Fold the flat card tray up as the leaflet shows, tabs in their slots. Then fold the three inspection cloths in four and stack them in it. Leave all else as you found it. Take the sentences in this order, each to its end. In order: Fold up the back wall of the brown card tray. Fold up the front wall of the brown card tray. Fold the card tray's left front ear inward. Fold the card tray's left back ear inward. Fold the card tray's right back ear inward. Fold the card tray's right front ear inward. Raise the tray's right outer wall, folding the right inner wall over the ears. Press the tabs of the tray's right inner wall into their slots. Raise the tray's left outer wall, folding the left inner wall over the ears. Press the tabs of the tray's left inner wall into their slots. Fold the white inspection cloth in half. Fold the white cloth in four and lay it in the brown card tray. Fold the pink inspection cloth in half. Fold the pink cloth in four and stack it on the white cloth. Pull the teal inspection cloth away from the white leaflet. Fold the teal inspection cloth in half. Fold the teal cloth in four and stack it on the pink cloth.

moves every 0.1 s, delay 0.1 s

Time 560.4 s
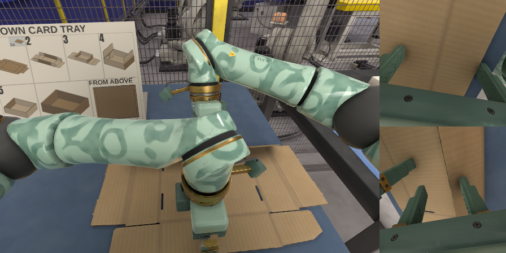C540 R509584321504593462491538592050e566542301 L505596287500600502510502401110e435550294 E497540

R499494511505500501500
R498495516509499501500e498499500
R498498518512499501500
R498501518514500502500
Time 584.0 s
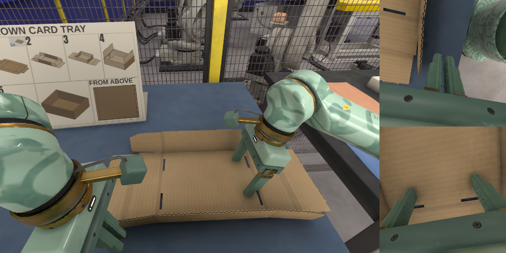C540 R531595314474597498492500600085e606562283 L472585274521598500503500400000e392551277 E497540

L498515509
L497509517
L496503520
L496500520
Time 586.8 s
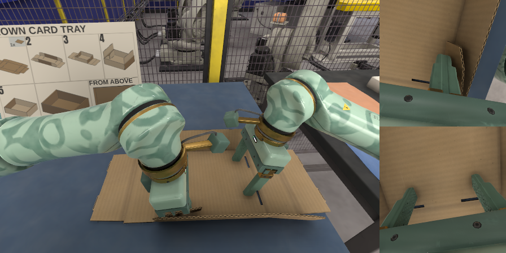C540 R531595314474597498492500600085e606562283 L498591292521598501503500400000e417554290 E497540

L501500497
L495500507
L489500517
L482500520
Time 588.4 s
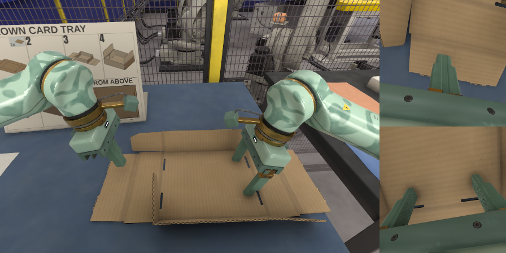C540 R531595314474597498492500600085e607562283 L459590318521598500503499400000e391549276 E497540

hold
hold
hold
L490501517
L480501534
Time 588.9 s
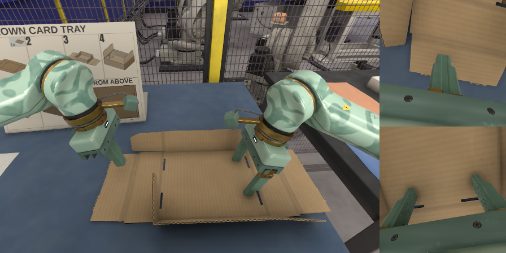C540 R531595314474597498492500600085e606562283 L460590318521598500503500400000e391549276 E497540

L484501540
L494500541501500501500
L508499538
L520500532
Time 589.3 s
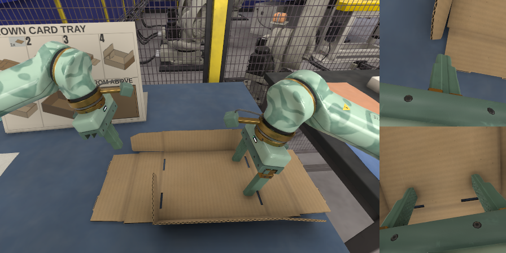C540 R531595314474597498492500600085e607562283 L454590334521598500503499400000e396547280 E497540

L530500520
L534500508
L525501494
L512501483
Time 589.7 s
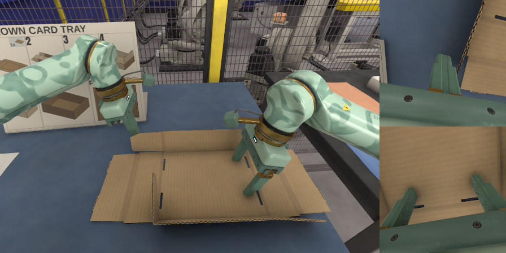C540 R531595314474597498492500600085e606562283 L465590343521598500503500400000e409545288 E497540

L504501477e487509494
L501501476
L503503475
L506503476499500500500
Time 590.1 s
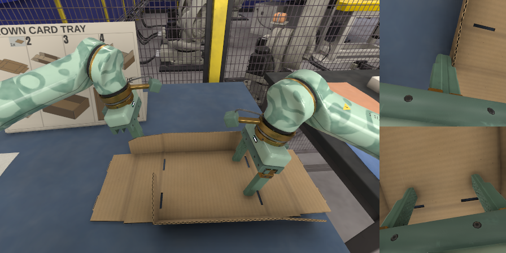C540 R531595314474597498492500600085e607562283 L468590335521598501503501400000e405547286 E497540

L511503477
L515502479
L518500482
L521500485
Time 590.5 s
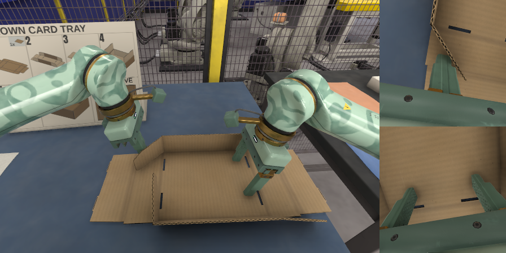C540 R531595314474597498492500600085e607562283 L472590325520598501504501400000e403549285 E497540

L523500489
L523500493
L524500498
L524499502
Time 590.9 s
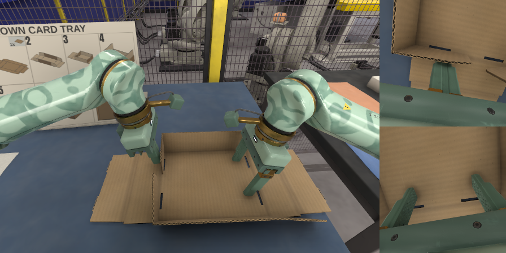C540 R531595314474597498492500600085e606562283 L482590320520598501504500400000e408550287 E497540

L523499506
L522500510
L519500513
L515499515
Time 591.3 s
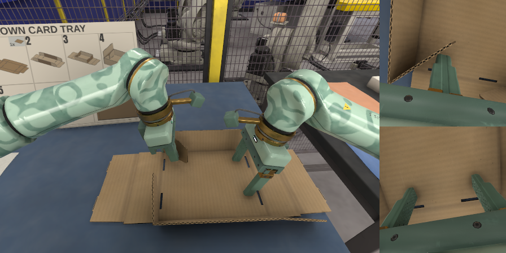C540 R531595314474597498492500600085e606562283 L492590323520598500504500400000e418549291 E497540

L511499515
L508500514
L504500509
L500499502
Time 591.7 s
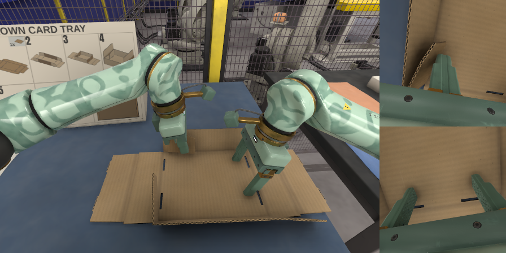C540 R531595314474597498492500600085e606562283 L497590329520598500503499400000e425548293 E497540

L495499492
L490500484
L484500481e478508493
L478500482
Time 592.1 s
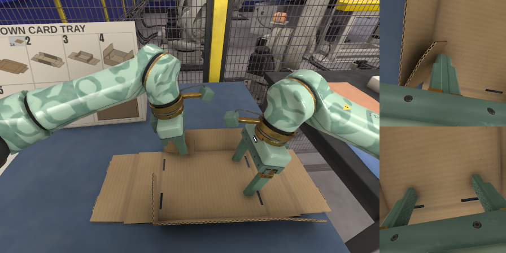C540 R531595314474597498492500600085e606562283 L495590327521598501503500400000e422548292 E497540

L474500486
L472500491
L469499492
L468496491
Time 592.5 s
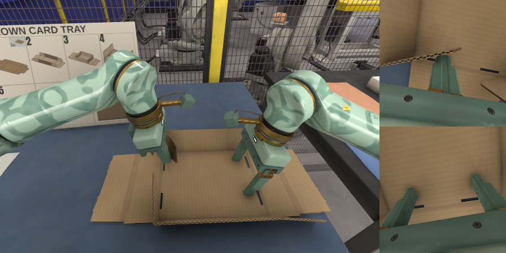C540 R531595314474597498492500600085e606562283 L484590321521598501504501400000e410550288 E497540

L474486489
L483474488
L494464487499500498500
L502462487500500496500
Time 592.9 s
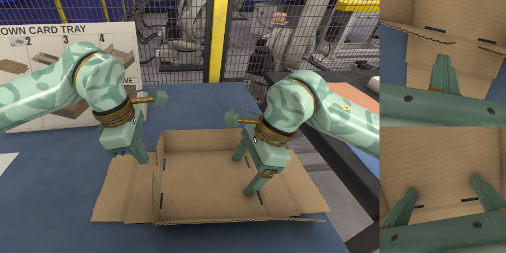C540 R531595314474597498492500600085e607562283 L473584316521598501504500400000e400547283 E497540

L503476492
hold
L501499500499500500500
hold
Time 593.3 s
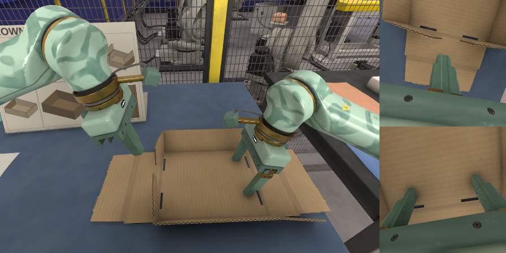C540 R531595314474597498492500600085e606562283 L473574313524597501504501400000e398542282 E497540

L501500499500500500540
L507499492500500500540
L513498486500500499540
L516498483500500499540
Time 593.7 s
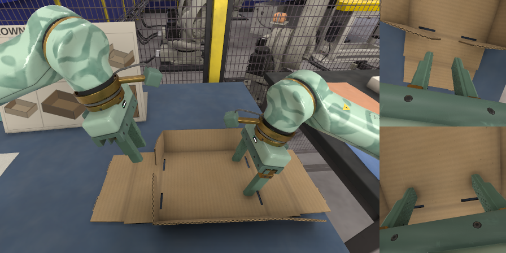C540 R531595314474597497492500600085e607562283 L475574311524597501504500400040e399542283 E497540

L516498483500500499540
L516497482500500499530e510505506
L516498482
L517501484
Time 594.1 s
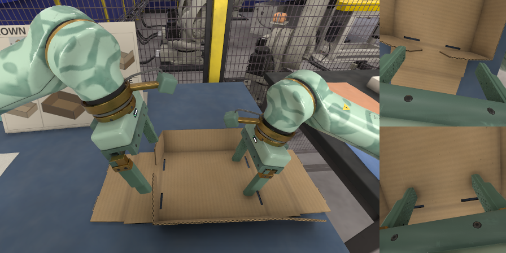C540 R531595314474597498492500600085e606562283 L482573304525597501504500400110e403544285 E497540

L517504485
L517506485
L517506485
L517506485
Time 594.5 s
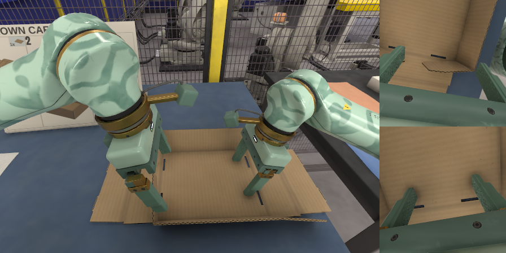C540 R531595314474597498492500600085e606562283 L489574297526597501504500400110e408545288 E497540

L516507486
L511511491
L506515497
L504517500
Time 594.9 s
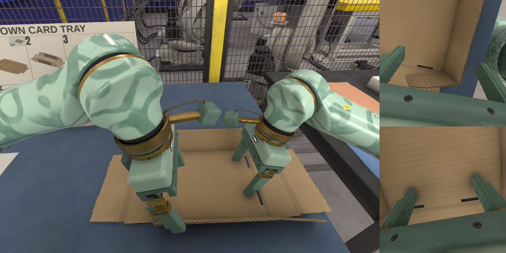C540 R531595314474597498492500600085e606562283 L495578291525597501504500400110e413548290 E497540

L503518501
L502517503
L500515507
L499515509
